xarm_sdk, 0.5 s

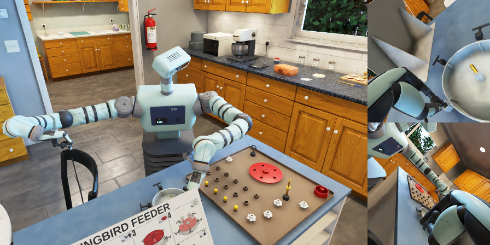R 480 -411 201, 0 43 -90, -1 90 43, 0, tips 18 37 67, 15 40 105, 5 37 63. L 679 69 67, 1 1 -100, -91 42 0, 3, tips 13 -27 104, 13 -48 105, 6 -38 53. Base. Camera 1383 -22 752, -89 8 -45, 9 100 -1
right.set_servo_cartesian([480.5, -411.3, 200.7, 154.8, -0.1, -179.6])
right.set_gripper_position(0)
right.move_thumb(17.6, 36.9, 67.5)
right.move_index(14.8, 40.2, 104.6)
right.move_middle(4.9, 36.6, 62.9)
left.set_servo_cartesian([678.5, 68.9, 67.1, -179.8, 0.7, -115.1])
left.set_gripper_position(34)
left.move_thumb(13.0, -26.8, 104.4)
left.move_index(13.4, -47.7, 105.4)
left.move_middle(5.7, -37.6, 53.2)
base.move(0.0, 0.0, 0.0)

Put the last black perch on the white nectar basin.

right.set_servo_cartesian([480.5, -411.3, 200.6, 154.8, -0.1, -179.6])
right.move_thumb(18.2, 37.2, 67.2)
right.move_index(14.8, 40.0, 104.5)
right.move_middle(4.9, 36.6, 62.8)
left.set_servo_cartesian([678.2, 68.4, 57.2, -180.4, 1.3, -115.1])
left.set_gripper_position(0)
left.move_thumb(14.4, -35.7, 102.1)
left.move_index(15.5, -39.2, 102.3)
left.move_middle(5.7, -37.6, 53.1)
